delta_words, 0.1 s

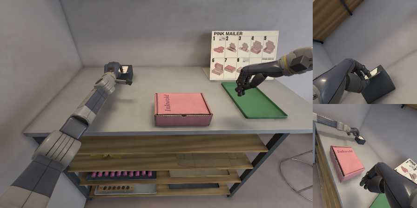R 301 283 417, -15 99 6, -58 -14 80, 0, tips 12 63 115, 21 43 122, 4 41 120, -13 51 122, -28 53 109. L -218 369 757, -2 63 77, 2 77 -63, 0, tips 16 -41 123, 29 -53 125, 4 -54 124, -13 -52 121, -28 -52 109. Base. Head -1 38. Camera 1303, 0 62 78, 100 0 0

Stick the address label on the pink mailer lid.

R away 1t506508495i499491495m500501501r500500500l500500500 L right 1 down 2 near 7 tipnear 1t501477489i490518491m501506497r500504498l500499500 E500500
